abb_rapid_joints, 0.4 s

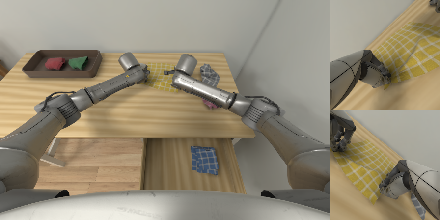R joints 48 26 -56 89 21 -75 64, 720 -72 868, 0 0 -100, 100 2 0, 0, tips 17 42 134, 25 52 135, 6 54 135, -11 55 132. L joints 49 30 -56 77 31 -58 46, 768 130 837, -1 1 -100, -98 20 1, 0, tips 17 -41 135, 25 -54 136, 7 -55 136, -12 -51 132. Torso joints 772. Base. Head 0 56. Camera 127 0 1459, 56 0 -83, 0 -100 0
T_ROB_R: MoveAbsJ [47.5,25.7,-56.5,88.6,20.7,-75.1,63.8], vmax, fine, tool0;
T_ROB_R: g_MoveTo 0.0;
T_ROB_R: Set_thumb [17.1,41.6,133.9];
T_ROB_R: Set_index [24.9,51.9,134.9];
T_ROB_R: Set_middle [6.1,53.9,135.1];
T_ROB_R: Set_ring [-11.1,55.1,131.7];
T_ROB_L: MoveAbsJ [49.0,29.8,-56.4,77.3,31.4,-58.0,45.8], vmax, fine, tool0;
T_ROB_L: g_MoveTo 0.0;
T_ROB_L: Set_thumb [16.8,-40.9,135.3];
T_ROB_L: Set_index [25.3,-54.4,135.7];
T_ROB_L: Set_middle [6.8,-54.8,135.9];
T_ROB_L: Set_ring [-11.7,-51.4,131.6];
Set_torso [772.3];
Set_base [0.0,0.0,0.0];
Set_head [0.1,55.9];

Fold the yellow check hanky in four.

T_ROB_R: MoveAbsJ [47.5,25.8,-56.4,88.7,20.7,-75.1,63.8], vmax, fine, tool0;
T_ROB_R: Set_thumb [18.1,45.0,132.8];
T_ROB_R: Set_index [25.7,54.9,134.9];
T_ROB_R: Set_middle [6.1,53.8,135.1];
T_ROB_R: Set_ring [-11.1,55.2,131.7];
T_ROB_L: MoveAbsJ [48.4,30.1,-56.2,78.7,30.5,-59.0,47.0], vmax, fine, tool0;
T_ROB_L: Set_thumb [18.5,-59.7,128.5];
T_ROB_L: Set_index [22.6,-44.7,131.6];
T_ROB_L: Set_middle [6.4,-49.7,133.2];
T_ROB_L: Set_ring [-11.7,-51.3,131.6];
Set_base [0.0,-0.1,0.0];
